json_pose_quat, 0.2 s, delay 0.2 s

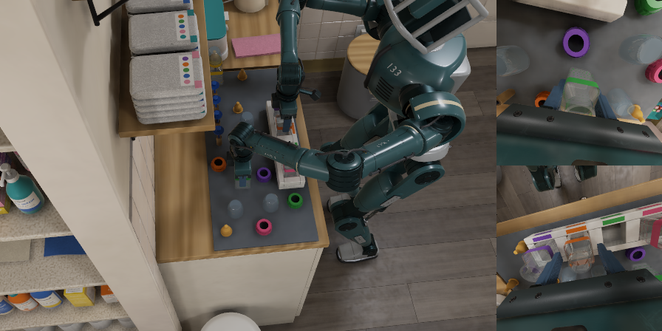R 406 27 983, 0 0 -100, -1 100 0, 66. L 554 194 936, 0 0 -100, 4 100 0, 48. Base. Camera 626 984 2290, -6 -52 -85, -100 9 1
{"right": {"position": [0.406, 0.027, 0.983], "rotation": [0.001, 0.003, -1.000, -0.002], "gripper": 0.066}, "left": {"position": [0.554, 0.194, 0.936], "rotation": [0.001, -0.021, -1.000, -0.002], "gripper": 0.048}, "base": [0.000, 0.000, 0.000]}

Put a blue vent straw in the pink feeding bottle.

{"right": {"position": [0.437, 0.011, 1.036], "rotation": [0.000, -0.019, -1.000, -0.002]}, "left": {"position": [0.554, 0.194, 0.935], "rotation": [0.001, -0.021, -1.000, -0.003], "gripper": 0.039}}
